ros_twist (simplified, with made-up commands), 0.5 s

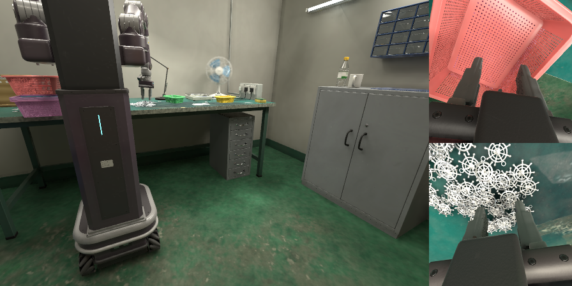R 415 -277 803, -4 10 -99, -45 -89 -7, 41. L 326 244 1014, -1 0 -100, 19 -98 0, 50. Base. Camera -1108 -65 963, 84 -43 -32, -45 -89 2

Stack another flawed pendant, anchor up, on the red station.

right_twist: {linear: {x: -0.006, y: -0.014, z: -0.028}, angular: {x: 0.00, y: 0.04, z: -0.34}}
right_gripper: {position: 0.041}
left_twist: {linear: {x: 0.000, y: 0.000, z: 0.000}, angular: {x: 0.00, y: 0.00, z: 0.00}}
left_gripper: {position: 0.050}
cmd_vel: {linear: {x: 0.000, y: 0.000}, angular: {z: 0.000}}
